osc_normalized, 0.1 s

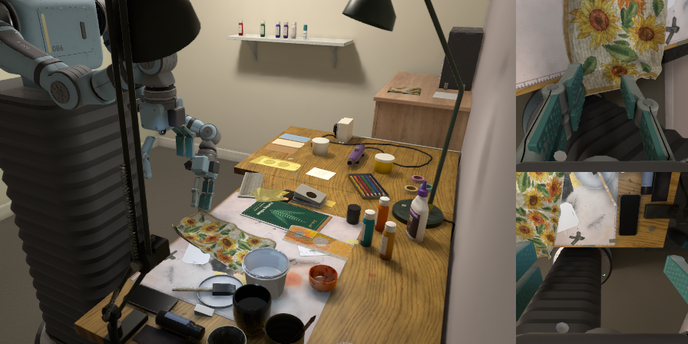R 533 -162 323, 0 0 -100, 0 -100 0, 120. L 399 131 53, 16 -58 -80, -16 -81 56, 39. Camera 1060 -776 670, -41 81 -42, 89 45 1

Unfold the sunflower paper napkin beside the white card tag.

[0.000, 0.000, 0.000, 0.000, 0.000, 0.000, -1.00, 0.000, -0.001, -0.008, 0.014, 0.003, 0.001, 0.45]
